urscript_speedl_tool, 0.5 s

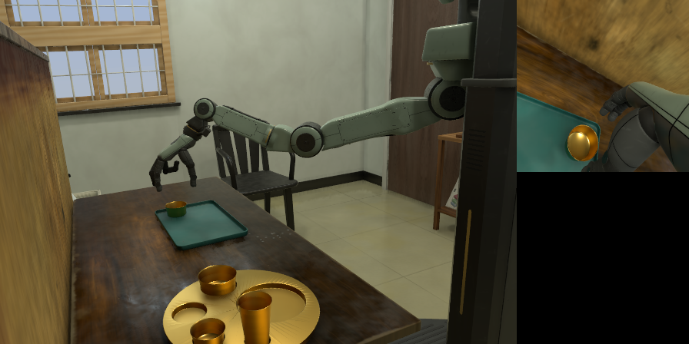R -289 356 1256, 1 100 -1, -98 1 -19, 90, tips 19 2 149, 31 111 150, 8 111 150, -13 48 79. Base. Camera 1185, -1 25 97, 100 5 0

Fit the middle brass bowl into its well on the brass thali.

speedl(in_tool([-0.033, 0.005, 0.000, 0.00, 0.00, 0.04]), a=5)
rq_move(55)
set_thumb([0.000, 0.000, 0.000])
set_index([0.000, 0.000, 0.000])
set_middle([0.000, 0.000, 0.000])
set_ring([0.000, 0.000, 0.000])
set_base([0.000, 0.000, 0.000])
